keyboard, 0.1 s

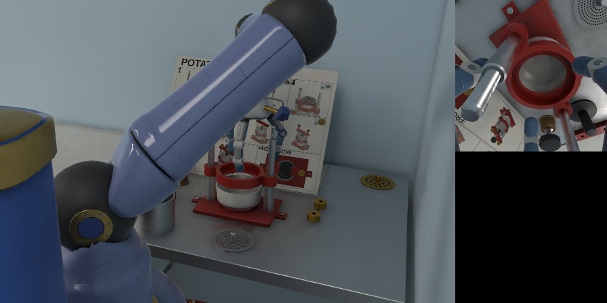R 57 383 952, 1 100 2, -99 1 -15, 93, tips 0 -52 146, 48 28 147, -48 28 147. Base. Camera 510, 1 37 93, 100 -3 0

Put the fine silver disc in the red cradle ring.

> d7 r3 s15 e5 x15 thumb 0 2 0 index -3 -2 0 middle 3 -2 0
